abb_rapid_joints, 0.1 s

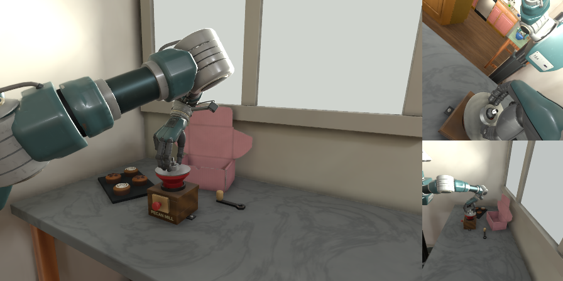R joints 116 31 -125 83 -40 102 40, 479 -151 160, 0 2 -100, -100 0 0, 47, tips 15 16 125, 24 77 125, 6 78 125, -10 41 62, -21 39 56. Torso joints 654. Base. Camera -106 -576 398, 87 44 -23, 46 -89 1
MoveAbsJ [116.4,31.0,-125.1,82.7,-39.9,101.9,39.6], vmax, fine, tool0;
g_MoveTo 46.6;
Set_thumb [14.7,15.9,124.6];
Set_index [23.6,77.4,125.5];
Set_middle [6.0,77.6,125.4];
Set_ring [-10.0,40.8,61.8];
Set_little [-21.3,38.9,56.0];
Set_torso [654.3];
Set_base [0.0,0.0,0.0];

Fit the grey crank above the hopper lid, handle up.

MoveAbsJ [118.5,31.0,-124.0,81.2,-38.2,105.0,40.7], vmax, fine, tool0;
g_MoveTo 50.3;
Set_thumb [14.7,14.0,124.6];
Set_index [24.1,79.3,125.5];
Set_middle [6.0,79.5,125.4];
Set_ring [-10.0,40.4,63.1];
Set_little [-21.4,38.9,57.6];
